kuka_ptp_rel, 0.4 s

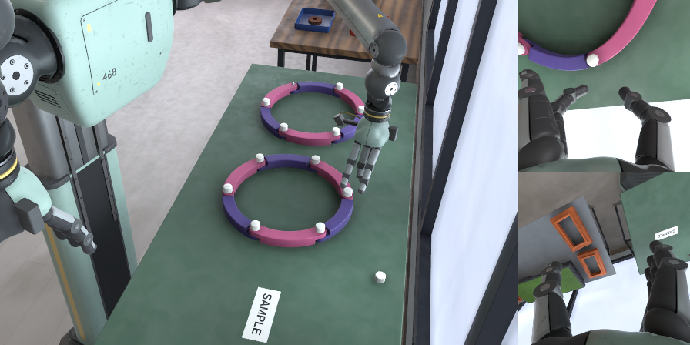R joints 1 135 4 110 -75 44 27, 399 -467 440, 0 0 -100, 0 100 0, 126, tips 0 -75 145, 23 74 147, 0 74 147, -23 74 147. L joints 87 57 -104 94 -71 0 39, 522 351 100, 0 -6 -100, -4 100 -6, 46, tips 0 32 145, 23 -96 135, 0 -31 146, -23 -102 129. Torso joints 816. Base. Camera 849 -692 934, -41 67 -62, 85 52 1

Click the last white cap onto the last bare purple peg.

R: PTP_REL {A1 0.08, A2 0.17, A3 0.02, A4 -0.12, A5 -0.12, A6 0.22, A7 -0.15}
L: PTP_REL {A1 -1.95, A2 -17.07, A3 2.73, A4 -12.62, A5 -1.28, A6 1.28, A7 7.27}
L: GRIP(46.3)
SET_torso({t1 -1.6})
